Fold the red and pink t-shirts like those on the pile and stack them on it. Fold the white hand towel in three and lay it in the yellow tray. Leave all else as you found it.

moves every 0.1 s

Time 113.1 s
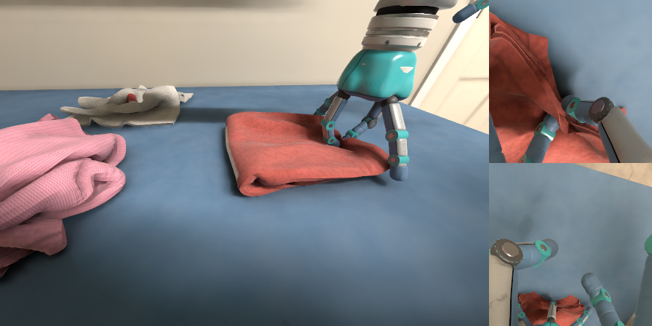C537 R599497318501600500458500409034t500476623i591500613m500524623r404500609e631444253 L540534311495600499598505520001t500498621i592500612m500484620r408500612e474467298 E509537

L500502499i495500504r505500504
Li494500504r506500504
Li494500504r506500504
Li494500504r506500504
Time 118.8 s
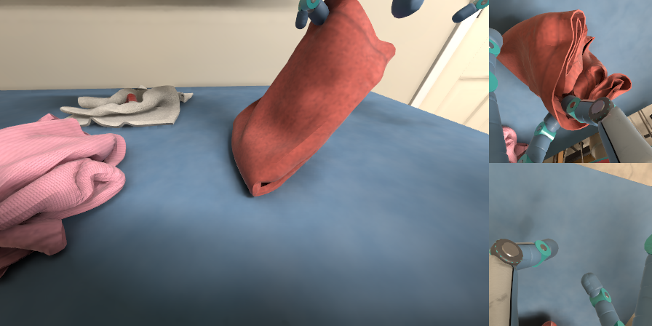C537 R599497318501600500458500409034t500476623i591500613m500524623r404500609e631443253 L521494307500600500598500519000t500498621i575500622m500485620r424500622e451443304 E509537

L484479496500502500500
L483479496
L483479496500501500500
L482479496500502500500
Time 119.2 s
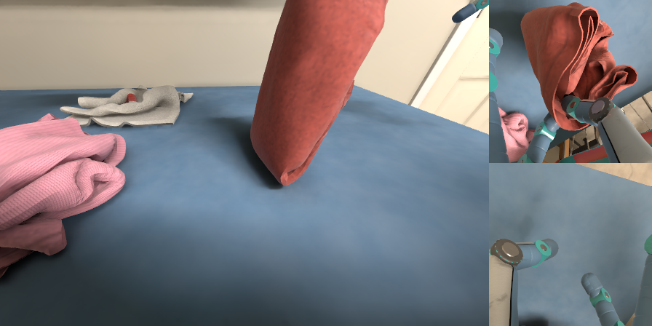C537 R599497318501600500458500409034t500476623i591500613m500524623r404500609e631443253 L514486305500600500598500517000t500498621i575500622m500485620r424500622e444438304 E509537

L481480495500502500500
L479480495500502501500
L478479495500504501500
L477479494500506500500
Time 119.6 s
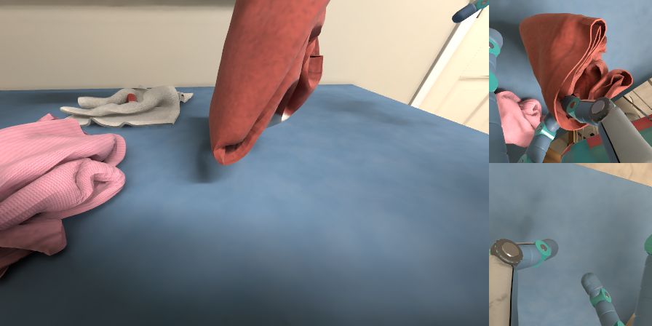C537 R599497318501600500458500409034t500476623i591500613m500524623r404500609e631443253 L505477303500600500599500513000t500498621i575500622m500485620r424500622e436434304 E509537

L475478493500507500500
L473477493500508500500
L472477492500508500500
L471478492500507500500
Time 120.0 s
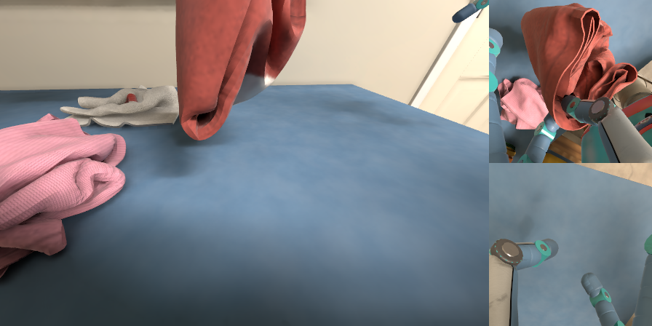C537 R599497318501600500458500409034t500476623i591500613m500524623r404500609e631443253 L494468300500600500600500501000t500498621i575500622m500485620r424500622e425431302 E509537

L470480492500507500500
L469482492500508501500e471488489
L470486492500508501500e470485485
L470488491500508500500e471492487
